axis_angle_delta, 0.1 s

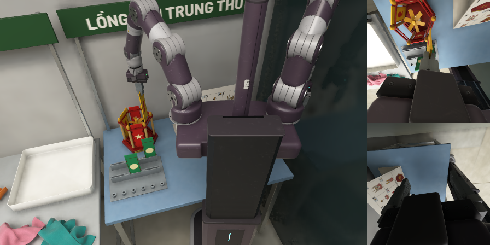R 261 -310 379, 0 0 -100, -93 -38 0, 94. L 342 430 382, -2 -1 -100, -11 -99 1, 3. Base. Camera -679 137 1140, 72 6 -69, 4 -100 -5

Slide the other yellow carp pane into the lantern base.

right position: 0.0 0.0 0.0
left position: 1.4 -0.2 -0.6; rotation: -0.06 -0.07 -1.00 7.9; gripper: 0.0
base: 0.0 0.0 0.0
